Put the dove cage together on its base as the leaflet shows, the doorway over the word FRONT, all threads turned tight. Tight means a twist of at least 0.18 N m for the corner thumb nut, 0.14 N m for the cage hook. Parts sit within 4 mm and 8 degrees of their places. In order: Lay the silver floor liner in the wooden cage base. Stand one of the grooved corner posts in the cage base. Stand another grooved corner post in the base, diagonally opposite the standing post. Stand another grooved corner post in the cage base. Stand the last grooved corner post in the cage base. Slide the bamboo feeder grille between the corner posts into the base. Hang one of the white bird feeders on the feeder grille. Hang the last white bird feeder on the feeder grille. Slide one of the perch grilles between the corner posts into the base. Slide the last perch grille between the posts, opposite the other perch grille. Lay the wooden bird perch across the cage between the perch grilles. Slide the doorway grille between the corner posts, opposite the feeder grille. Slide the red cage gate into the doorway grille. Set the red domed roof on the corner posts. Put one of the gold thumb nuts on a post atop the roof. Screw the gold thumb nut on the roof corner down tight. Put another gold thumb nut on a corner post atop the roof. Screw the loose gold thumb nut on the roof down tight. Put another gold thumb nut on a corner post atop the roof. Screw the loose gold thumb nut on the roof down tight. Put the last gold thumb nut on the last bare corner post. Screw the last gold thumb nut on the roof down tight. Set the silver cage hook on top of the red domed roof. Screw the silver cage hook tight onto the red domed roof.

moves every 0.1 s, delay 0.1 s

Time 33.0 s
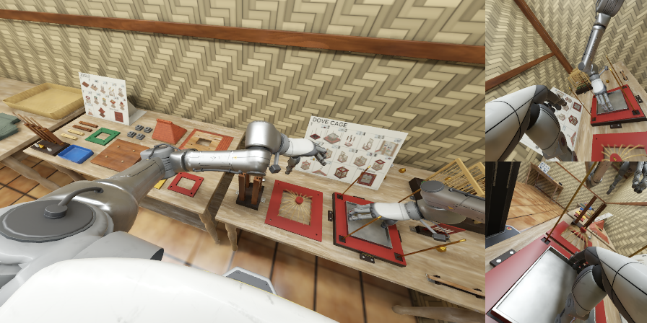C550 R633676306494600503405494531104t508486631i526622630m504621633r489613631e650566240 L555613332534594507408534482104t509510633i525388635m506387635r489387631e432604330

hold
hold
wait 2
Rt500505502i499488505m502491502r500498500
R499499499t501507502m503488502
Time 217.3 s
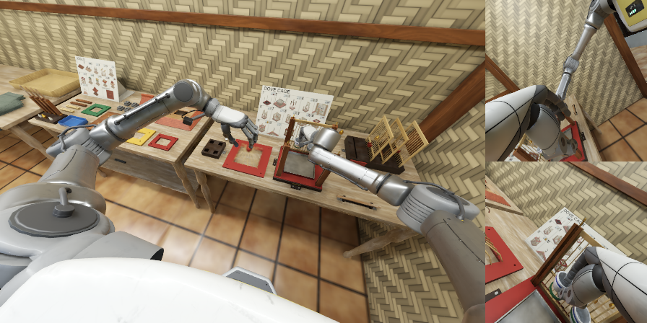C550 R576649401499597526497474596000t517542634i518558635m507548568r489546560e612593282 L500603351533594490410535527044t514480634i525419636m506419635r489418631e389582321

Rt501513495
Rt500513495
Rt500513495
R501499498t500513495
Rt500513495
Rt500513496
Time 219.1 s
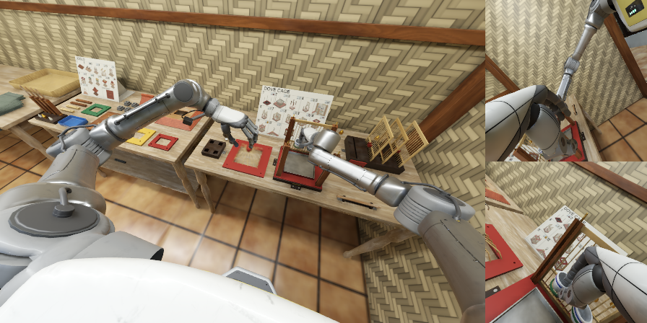C550 R577652401499597526497474596000t517542634i518558635m507548568r489546560e611594282 L500603351533594490410535527044t514480634i525419636m506419635r489418631e389582321

R499501498t501514495
R500502499t501514495
R501503499t500513495
R501505498t500513495
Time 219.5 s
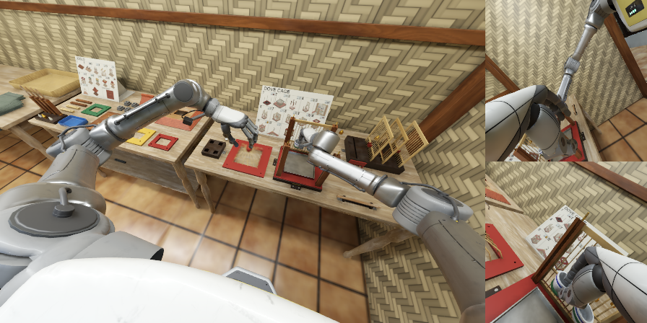C550 R577653401499596526497474596000t517542634i518558635m507548568r489546560e611595282 L500603351533594490410535527044t514480634i525419636m506419635r489418631e389582321

R501507499t500513495
R500507499t500513496
R499506499t500513496
R498505498t501513495
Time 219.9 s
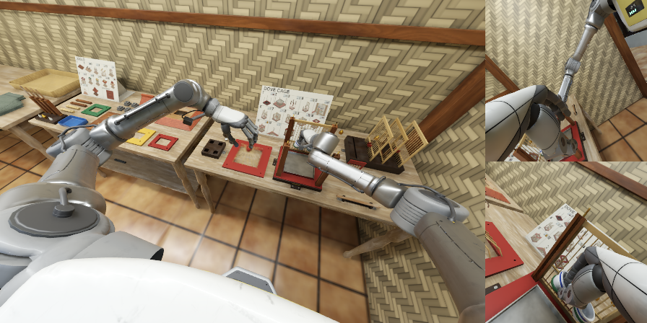C550 R578655402499596527497473596000t517542634i518558635m507548568r489546560e610596282 L500603351533594490410534527044t514480634i525419636m506419635r489418631e389582321

Rt501514495
Rt501514495
Rt501514495
Rt501514495
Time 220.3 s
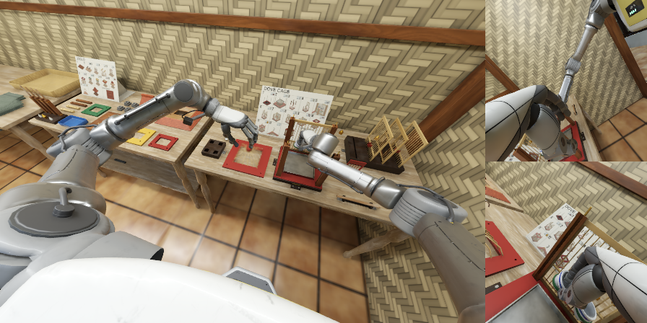C550 R578656402499596527497473596000t517541634i518558635m507548568r489546560e610597282 L501603351533594490410535527044t514480634i525419636m506419635r489418631e389582321

Rt501514495
Rt501514495
Rt501514495
R499499499t501514495
R499494499t501514495
R499490499t501515495
R499488499t501514495
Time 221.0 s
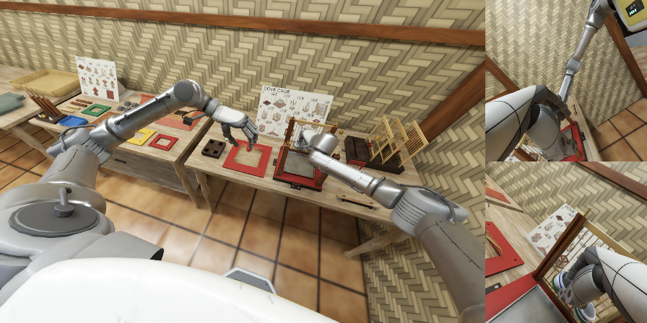C550 R578655401499596526497474596000t517541634i518558635m507548568r489546560e610596282 L500603351533594490410535527044t514480634i525419636m506419635r489418631e389582321

R500487498t501514495
R500487498t501513495
R501490499t501513495e502491504
R501495499t501513495
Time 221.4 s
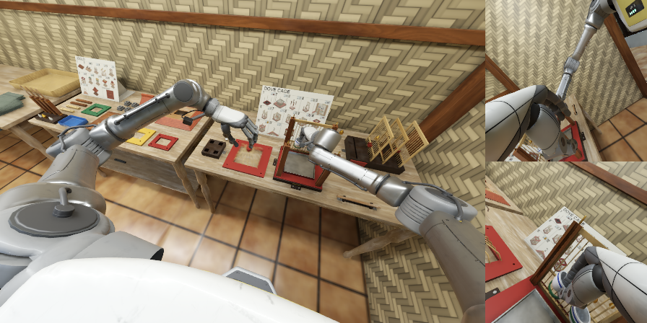C550 R577650401499596526497474596000t517542634i518558635m507548568r489546560e612594282 L500603351533594490410535527044t514480634i525419636m506419635r489418631e389582321

Rt501513495
Rt501513495
Rt501513495
R500498498t501513496
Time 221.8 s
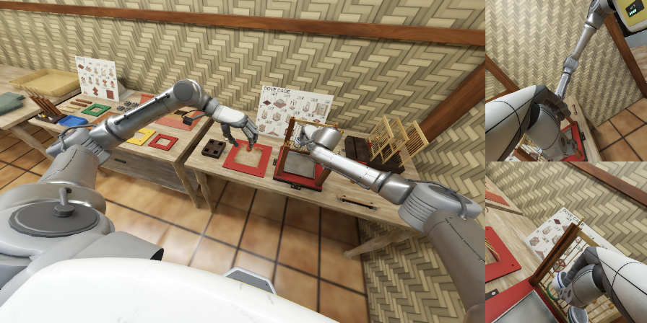C550 R577649401499597526497474596000t517542634i518558635m507548568r489546560e613592282 L500603351533594490410535527044t514480634i525419636m506419635r489418631e389582321

Rt501513496
Rt501513496
Rt501514495
Rt501514495
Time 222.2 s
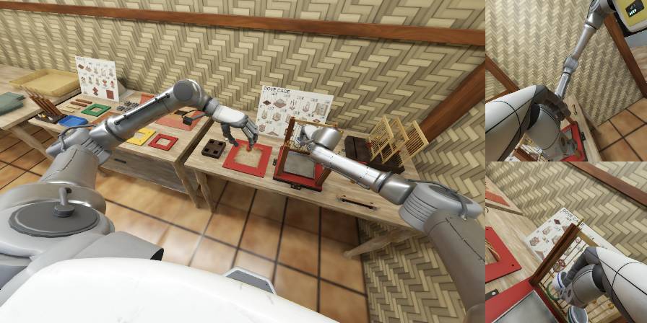C550 R577649401499597526497474596000t517542634i518558635m507548568r489546560e613592282 L500603351533594490410535527044t514480634i525419636m506419635r489418631e389582321

Rt501513495
Rt501513495
Rt501513495
R502502499t501513495
R505506500t501513495
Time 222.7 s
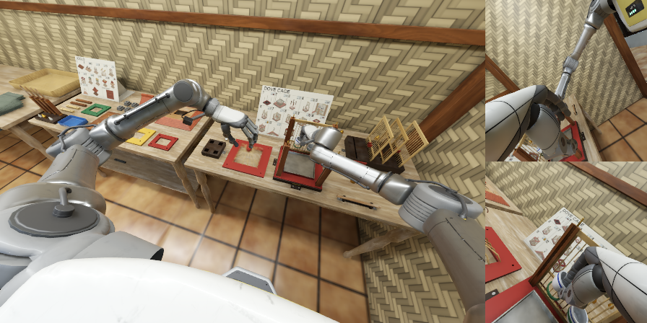C550 R577649401499597526497474596000t517542634i518558635m507548568r489546560e613592282 L500603351533594490410535527044t514480634i525419636m506419635r489418631e389582321

R505507500t500513495
R503505499t500513496
R501503498t501513496
R500502498t501513495
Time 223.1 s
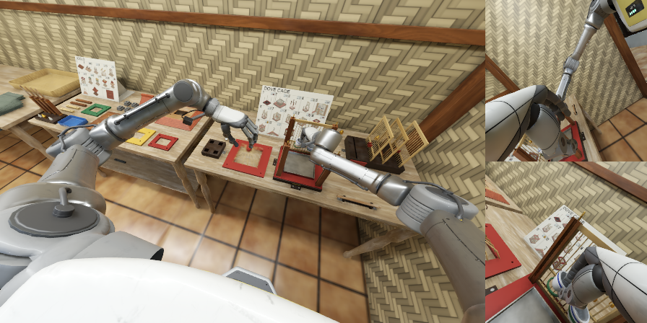C550 R579652402499597526497474596000t517542634i518558635m507548568r489546560e612593282 L500603351533594490410535527044t514480634i525419636m506419635r489418631e389582321

R501501499t501514495
R502501499t501513495
Rt500513495
R502500498t500513495
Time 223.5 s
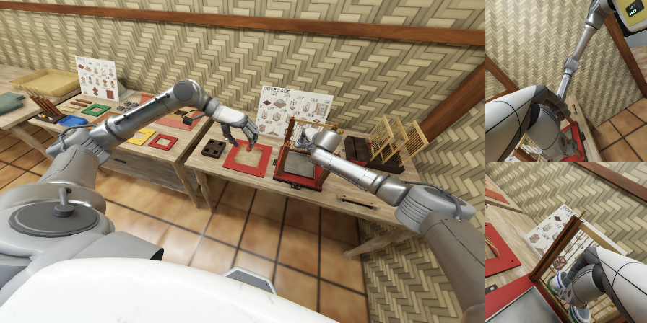C550 R579653402499597526497474596000t517542634i518558635m507548568r489546560e612594282 L500603351533594490410535527044t514480634i525419636m506419635r489418631e389582321

R501501498t501513495
R500502498t500513495
R500504499t500513495
R500505499t500513496
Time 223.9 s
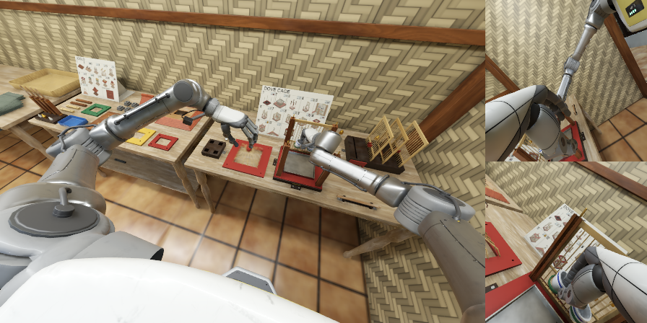C550 R579654402499597526497474596000t517542634i518558635m507548568r489546560e611594282 L500603351533594490410535527044t514480634i525419636m506419635r489418631e389582321

R499505498t500513496
R500505498t501513495
R501504499t501514495
R501502499t501514495
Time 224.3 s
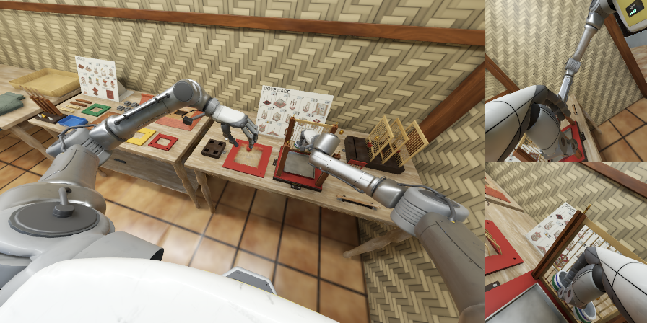C550 R579656402499597526497474596000t517542634i518557635m507548568r489546560e610596282 L501603351533594490410535527044t514480634i525419636m506419635r489418631e389582321

Rt501513495
Rt501513495
Rt501513495
Rt501513496
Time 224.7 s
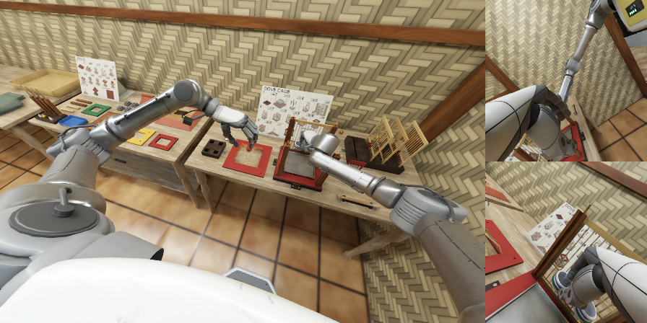C550 R579656402499596526497474596000t517541634i518557635m507548568r489546560e610596282 L501603351533594490410535527044t514480634i525419636m506419635r489418631e389582321

Rt501514496
Rt501514496
Rt501514495
R501498499t501514495
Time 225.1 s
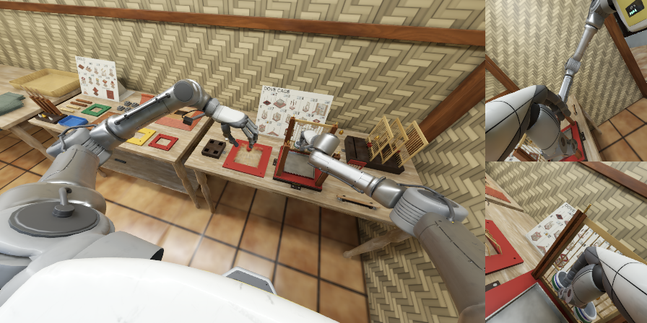C550 R579656402499596526497474596000t517541634i518557635m507548568r489546560e610596282 L501603351533594490410535527044t514480634i525419636m506419635r489418631e389582322

R501494499t501514495
R501490499t501514495
R501487499t501514495
R500486498t501514495
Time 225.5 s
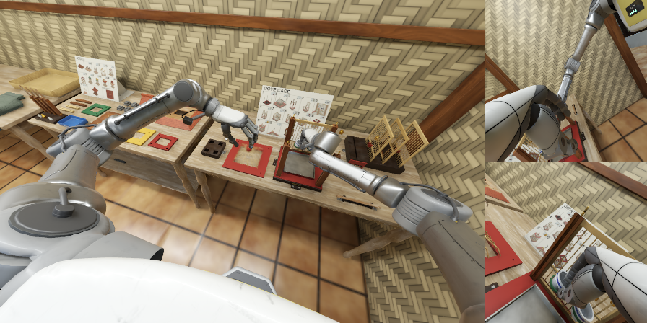C550 R579654402499597526497474596000t517542634i518557635m507548568r489546560e611595282 L500603351533594490410535527044t514480634i525419636m506419635r489418631e389582321

R499487498t501514495
R500490499t501514495
Rt501514495
Rt501514495
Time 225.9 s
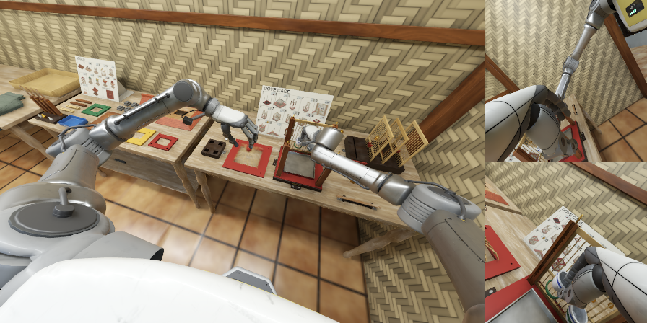C550 R579649402499596526497474596000t517542634i518557635m507548568r489546560e613593282 L500603351533594490410535527044t514480634i525419636m506419635r489418631e389582321

Rt501514495
Rt501514495
Rt501514495
Rt501514495
Rt501514495
Rt501514495
R500499498t501514495
Rt501514495
Rt501514495
Rt501514495
R501500498t501514495
R501502497t501514495
R501503496t501514495
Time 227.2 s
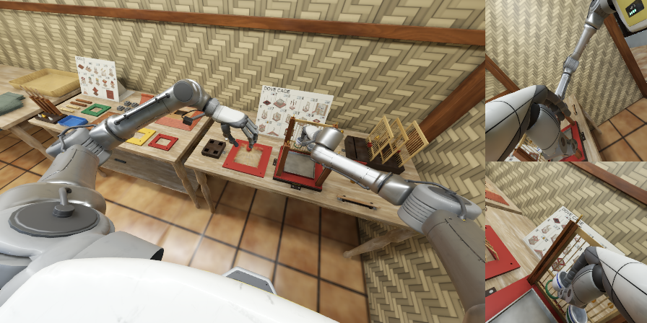C550 R579650402499597526497474596000t517542634i518557635m507548568r489546560e613593282 L500603351533594490410535527044t514480634i525419636m506419635r489418631e389582321

R500504497t501514495
R500504498t501514495
R500503498t501514495
R501501498t501514495
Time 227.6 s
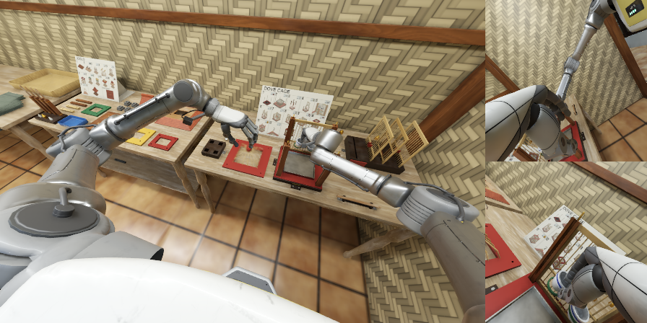C550 R579652401499597526497474596000t517542634i518557635m507548568r489546560e612594282 L500603351533594490410535527044t514480634i525419636m506419635r489418631e389582321

R501500498t501514495i502488496
R502500498t501514495
Rt501514495i502488495
R501501499t501514495
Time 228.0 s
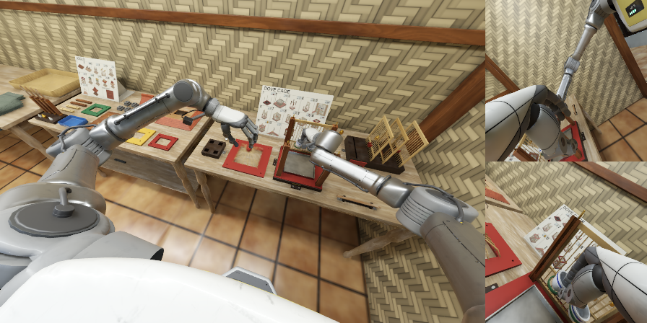C550 R580652401499597526497474596000t517542634i518558636m507548568r489546560e612595281 L500603351533594490410535527044t514480634i525419636m506419635r489418631e389582321

R500503499t501514495
R499504499t501514495
R499505499t501514495
R500505498t501514495
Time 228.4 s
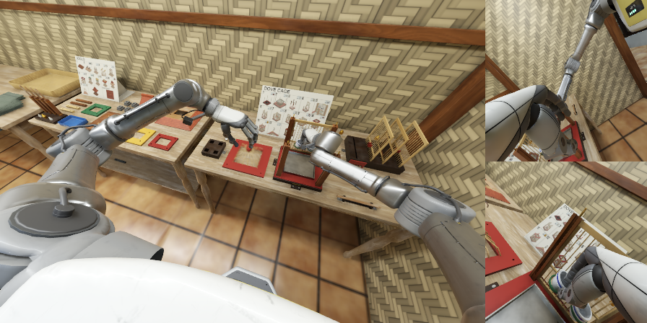C550 R579654401499597526497474596000t517542634i518558635m507548568r489546560e612595281 L500603351533594490410535527044t514480634i525419636m506419635r489418631e389582321

R500505498t501514495e496500503
R500503499t501514495
R501501499t501514495
Rt501514495
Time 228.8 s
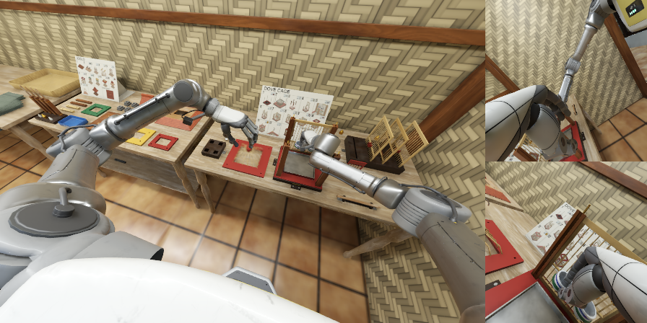C550 R579656401499596526497474596000t517542634i518558635m507548568r489546560e611596282 L500603351533594490410535527044t514480634i525419636m506419635r489418631e389582321

Rt501514495
Rt501514495
Rt501514495
Rt501514495
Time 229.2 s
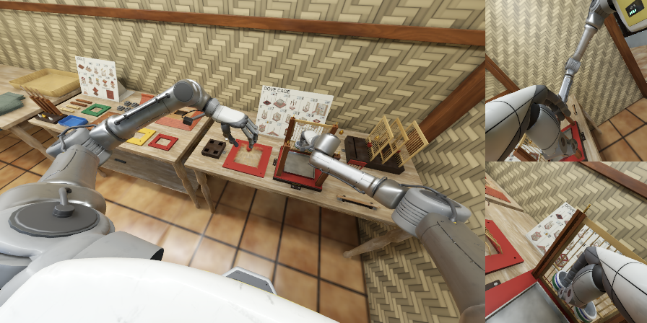C550 R579656401499596526497474596000t517542634i518558635m507548568r489546560e611596282 L501603351533594490410535527044t514480634i525419636m506419635r489418631e389582321

Rt501514495
Rt501514495
Rt500507498i501494498
Rt500501500i500499500
Rt500499500i500501500
hold
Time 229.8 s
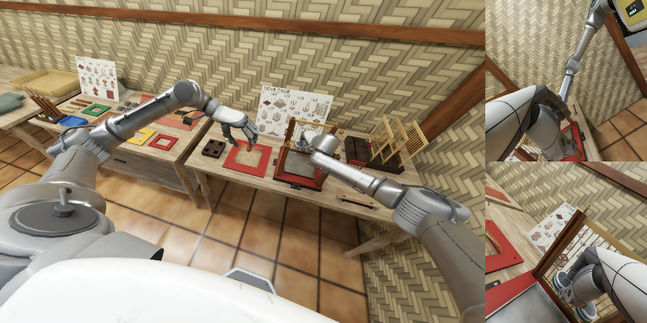C550 R579656401499596526497474596000t517541634i518559635m507548568r489546560e611596282 L501603351533594490410535527044t514480634i525419636m506419635r489418631e389582321

Rt500499500i500501500
Ri500501500
Rt499496500i499504500
Rt499496499i499505499
Rt500497499
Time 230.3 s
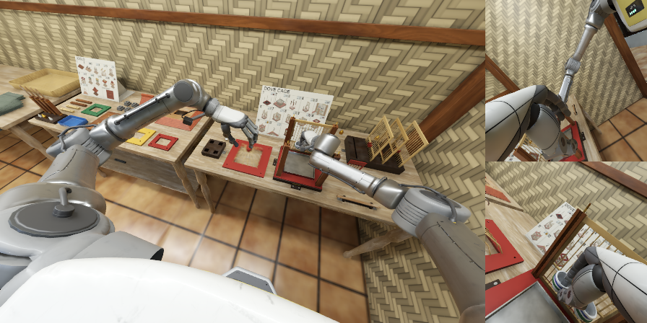C550 R579657401499597526497474596001t516538634i517562635m507548568r489546560e611596282 L500603351533594490410535527044t514480634i525419636m506419635r489418631e389582321

Rt500499500m500499503r500499503
Ri500501501m500500505r500498506
Ri500501501m500497506r500497507
Rm500499507r500499506
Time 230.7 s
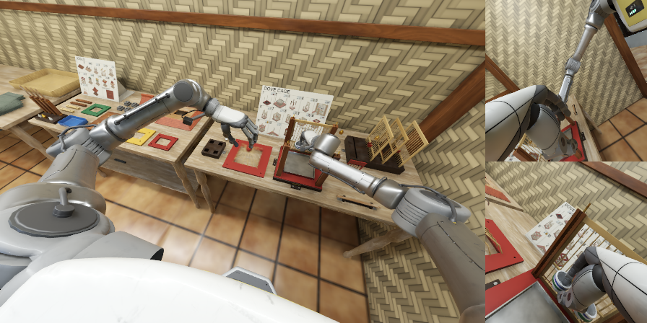C550 R579656401499597526497474596005t516536634i517566635m507548571r489544565e611596282 L500603351533594490410535527044t514480634i525419636m506419635r489418631e389582321

Rm500501505r500500505
Rm499501504
Rr500500502
Rm500500502
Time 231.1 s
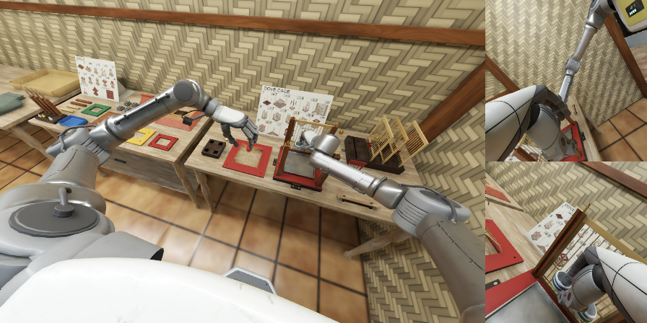C550 R579656401499597526497474596004t516536634i517566635m507547578r489544571e611596282 L500603351533594490410535527044t514480634i525419636m506419635r489418631e389582321

Rm500500502
hold
R500494498
R500484498
R500471499
R500460499
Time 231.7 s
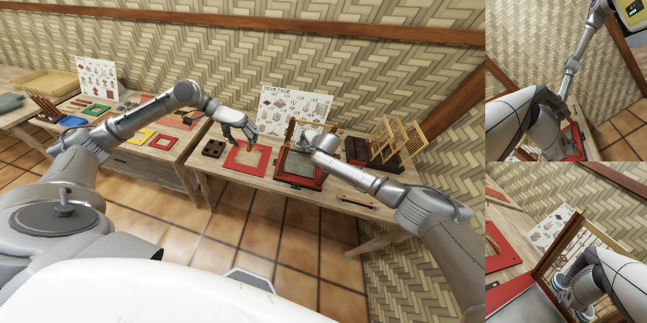C550 R579654401499596526497474596004t516536634i517566635m507547580r489544571e612595281 L500603351533594490410535527044t514480634i525419636m506419635r489418631e389582321

R501454498
R501450498e513468507
R503451497500499500500t500499500e514466505
R506454495499497500500
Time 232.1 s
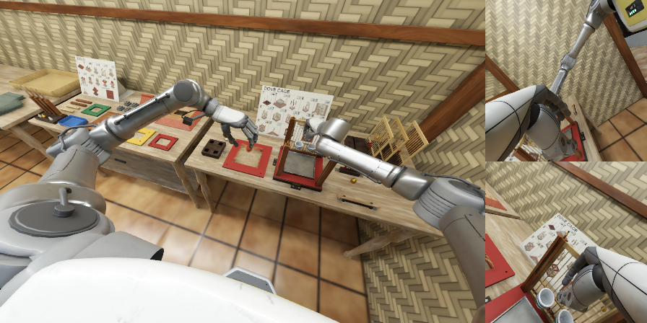C550 R579635401499596527497473596004t516536634i517566635m507547580r489544571e618584282 L500603351533594490410535527044t514480634i525419636m506419635r489418631e389582321

R511459492498496500500
R516464488498494500500
R522470484498492499500
R527476482497490499500
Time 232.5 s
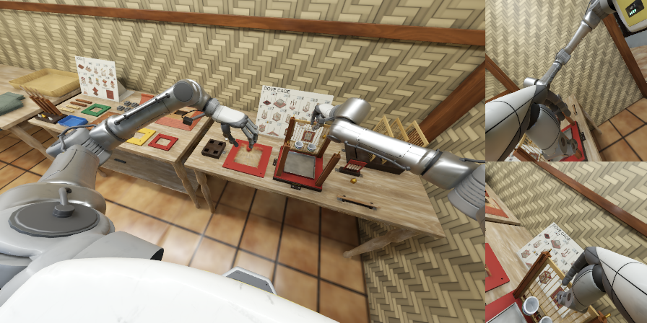C550 R584617398498597525491475596005t516535634i517566635m507547580r489544571e627570280 L500603351533594490410535527044t514480634i525419636m506419635r489418631e389582321

R532481479496488499500
R537486475496486499500
R541489472495485499500
R543491472495485499500
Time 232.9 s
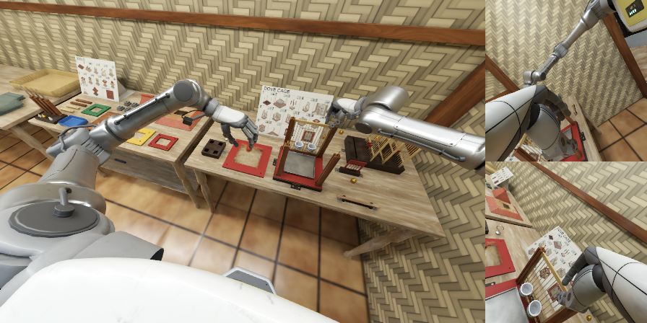C550 R597609389497598520474480594005t516535634i517566635m507547580r489544571e636556272 L500603351533594490410535527044t514480634i525419636m506419635r489418631e389582321

R543492472495485499500
R542492471495484499500
R540491472495484499500
R538492474496485499500
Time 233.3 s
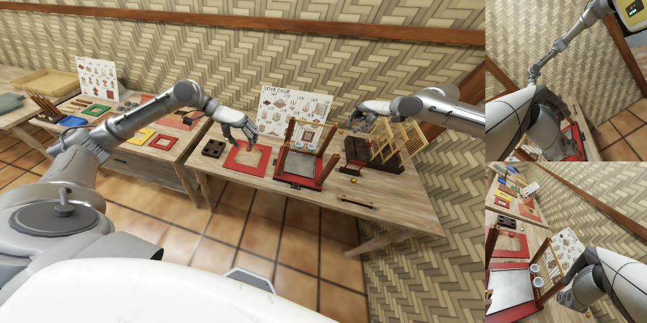C550 R615606377495599513452486587005t516535634i517566635m507547580r489544571e642547263 L500603351533594490410535527044t514480634i525419636m506419635r489418631e389582321

R531494478496488499500e501501499
R524496483496491499500e498499502
R514497489498494499500
R505499495
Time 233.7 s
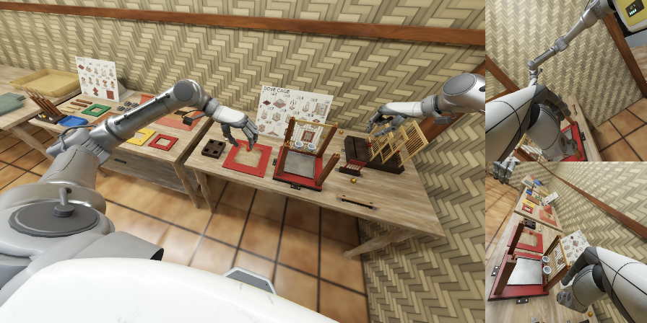C550 R629603368495600507437491577005t516535634i517566635m507547580r489544571e644547259 L500603351533594490410534527044t514480634i525419636m506419635r489418631e388582321

hold
R500499499499500500500
R500499499
hold
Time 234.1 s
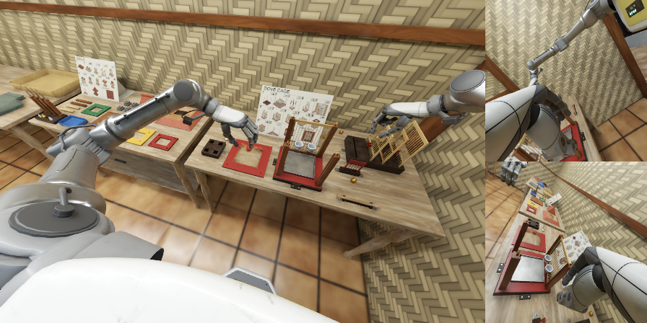C550 R631603367495600506435492576005t516535634i517566635m507547580r489544571e644547259 L500603351533594490410534527044t514480634i525419636m506419635r489418631e389582321

Rt500499501i500502501m500500501
Rt498490502i500514502m500499510r500499506
Rt496474502i500529502m498514535r499502528
Rt494464500i503533501m498544550r499523552
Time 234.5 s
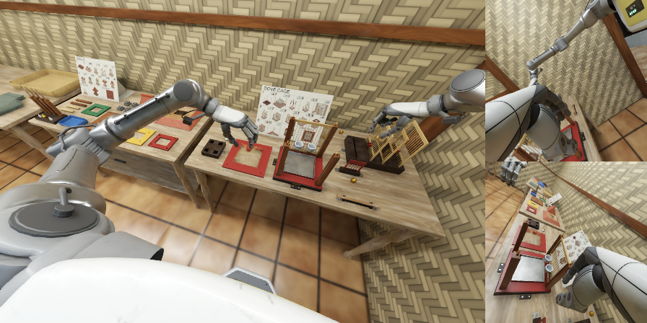C550 R631603367495600506435492576015t515529636i517575637m507546588r489542575e644547259 L500603351533594490410534527044t514480634i525419636m506419635r489418631e389582321

Rt495469497i507531497m499556540r499562551
Rt497479496m502549517r501560529
Ri505509498m502526503r501543506
Ri502503499m501512500r501518498
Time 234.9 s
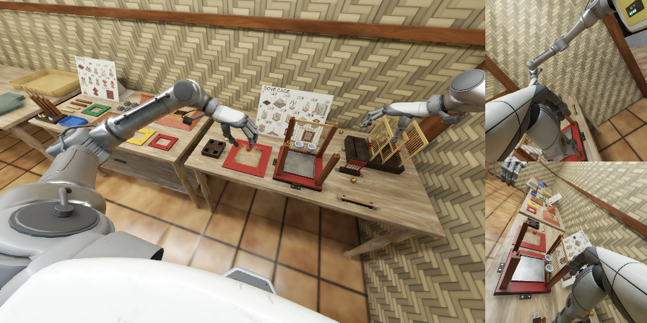C550 R631603367495600506435492576100t509492634i524611635m506605636r489601633e644547259 L500603351533594490410534527044t514480634i525419636m506419635r489418631e389582321

Rt500499500r500508499
B501498501
B505491505
B511481510
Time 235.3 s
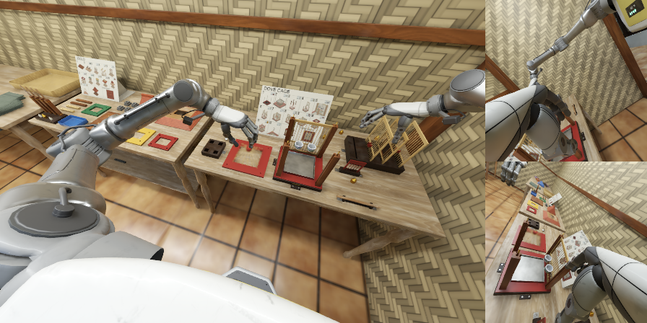C550 R631603367495600506435492576104t509490633i525609636m506613636r489613631e644547259 L501603351533594490410535527044t514480634i525419636m506419635r489418631e389582322

B517471516
B522463520
B526456524
B530450527
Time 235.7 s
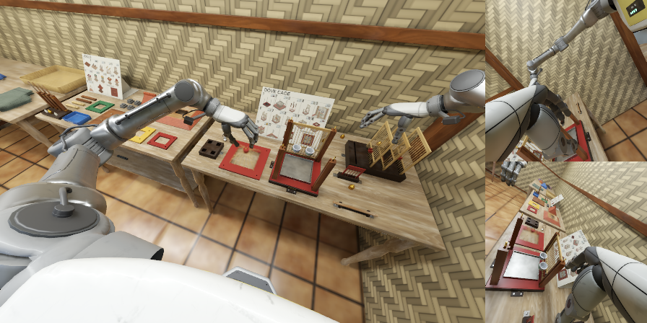C550 R631603367495600506435492576104t509490633i525609636m506613636r489613632e642547258 L501603351533594490410535527044t514480634i525419636m506419635r489418631e388582322

B533446529
B534444530
B533445531
B533446530
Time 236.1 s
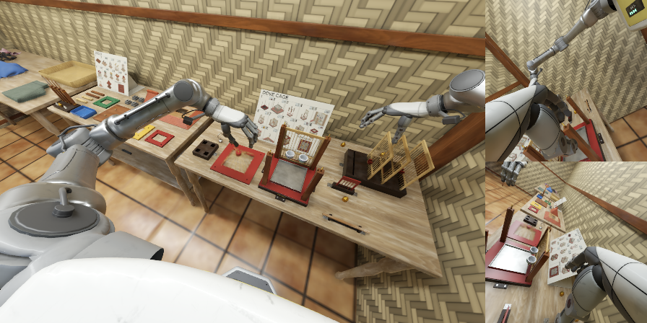C550 R631603367495600506435492576104t509490633i525609636m506613636r489613632e641547257 L500603351533594490410534527044t514480634i525419636m506419635r489418631e386582322

B531449528
B528454525
B524460522
B518468517
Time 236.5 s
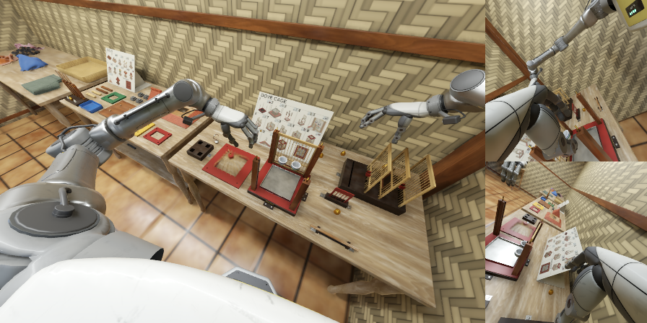C550 R630603367494600506435492576104t509490633i525609636m506613636r489613632e641547257 L500603351533594490410534527044t514480634i525419636m506419635r489418631e386582321

B513477512
B507488507
hold
hold
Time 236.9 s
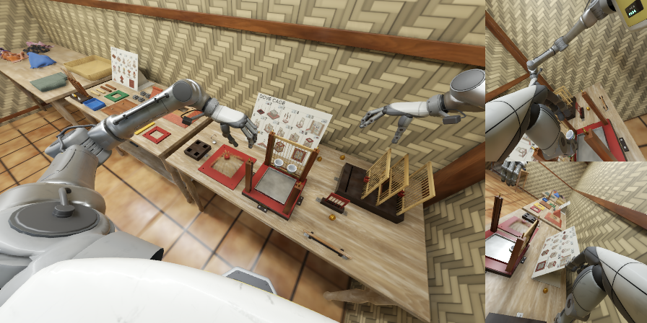C550 R630603366494600506435492576104t509490633i525609636m506613636r489613632e643547258 L500603350533594490410534527044t514480634i525419636m506419635r489418631e387582321

hold
hold
hold
hold
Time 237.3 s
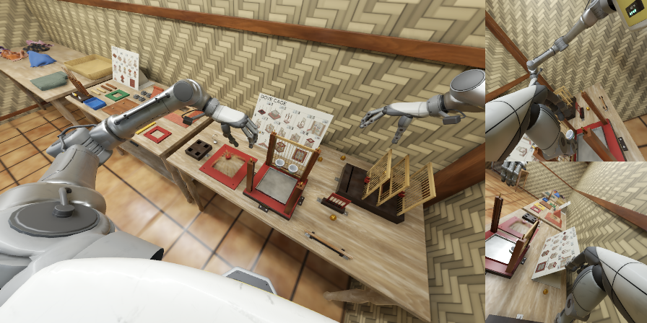C550 R631603367495600506435492576104t509490633i525609636m506613636r489613632e645547259 L501603351533594490410535527044t514480634i525419636m506419635r489418631e389582321

hold
hold
R505500493500497499500t500503501i500502500m500499500r500499500 L492499505500498500500
R514504488499494499500t501507501i500499500m500495500r500495500 L485499513500495500500
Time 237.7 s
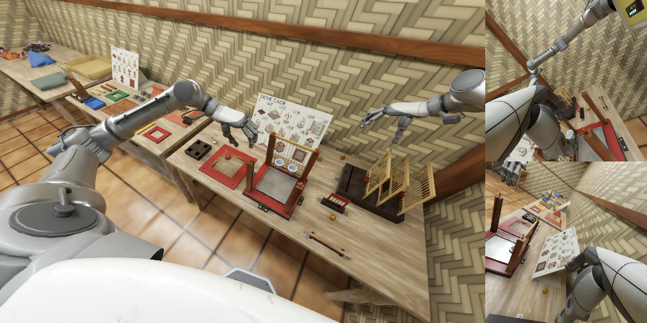C550 R631603366495600506435492575104t509490633i525609636m506613636r489613632e644547259 L500603351533594490410534526044t514480634i525419636m506419635r489418631e389582321

R522507482498491498500t501509501i500495500m500492500r500492500 L477500521500492500500
R527508478498488498500t502510500i500492500m500490500r500490500 L471500527500490500500
R532509474497486497500t501509500i500490500m500490500r500490500 L467500530500489500500
R532512475497486497500t501509500i500491500m500489500r500489500 L465499532501488500500
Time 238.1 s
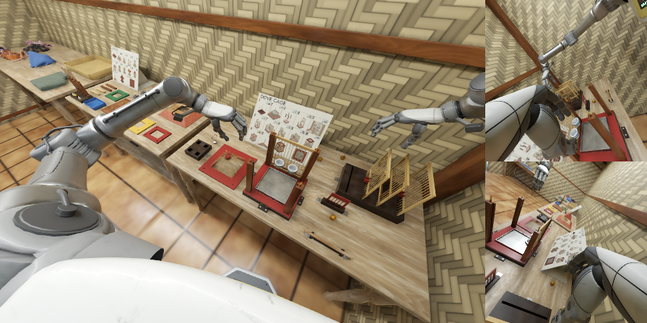C550 R642607358497600503424496565085t511502634i525602636m506603636r489603631e645549258 L489603362534594494407535515044t514480634i525419636m506419635r489418631e383580318

R523518481498490498500t501509500i500491500m500489500r500489500e495507509 L465499532501488500500
R513523488498494498500t502509500i500491500m500489500r500489500 L465500532500488501500
R505521494t501509500i500491500m500489500r500490500 L468500530500489501500e494493496
R501518498t501509500i500491500m500489500r500490500 L471499527501490500500e495492497
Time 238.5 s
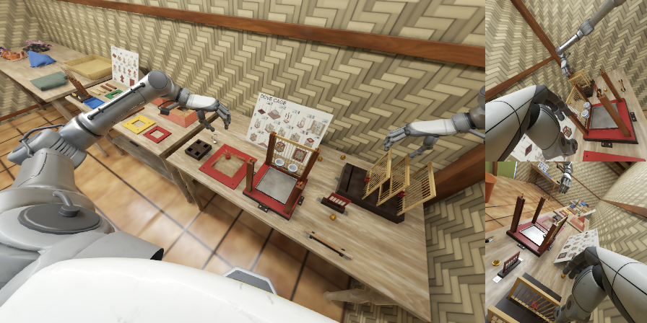C550 R651615352500600500416500554060t512513634i525590636m506589636r489589632e644552259 L474603376534594500406534498044t514480634i525419636m506419635r489418631e378577313

R500510499t501509500i500490500m500490500r500489500 L477499520501492500500
Rt502509500i500489500m500490500r500489500 L484500513500495501500
Rt502510500m500494500r500495500 L492499506
Rt501505500i500493500m500494500r500495500 L498499501501499500500
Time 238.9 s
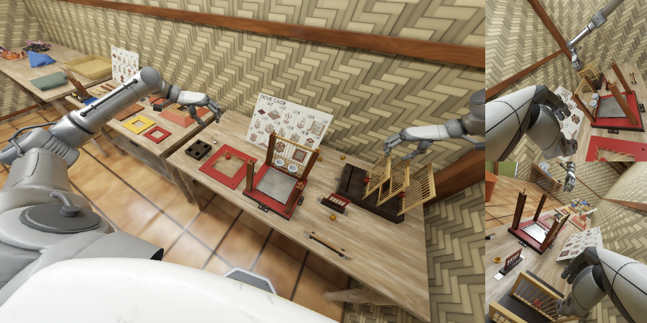C550 R651619351500600500416500554036t514524634i525577636m506575636r489575632e644555260 L466603385534594504407534489044t514480634i525419636m506419635r489418631e376575311

Rt501504500i500495500r500496500
Rt500502499i500496499m500498499
Rt501508498i500494498m500497499
Rt500502500i500500499m500499500
